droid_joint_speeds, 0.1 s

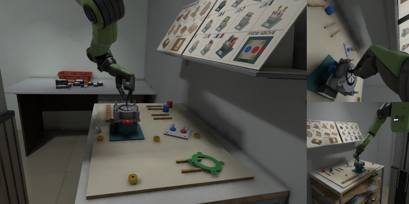R joints -43 45 114 -105 95, 89 -473 976, -53 -12 -84, 10 -99 8, 0, tips 15 40 124, 16 54 126, 7 44 65, -10 42 57. Torso joints 932. Base. Camera -651 -492 1193, 95 -12 -30, -10 -99 7

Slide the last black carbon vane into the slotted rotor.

[0.08, -0.05, -0.07, -0.07, 0.02, 1.00, 0.000, 0.000, 0.000, 0.000, 0.000, 0.000, 0.000, 0.000, 0.000, 0.000, 0.000, 0.000, 0.000, 0.000, 0.000, 0.00]
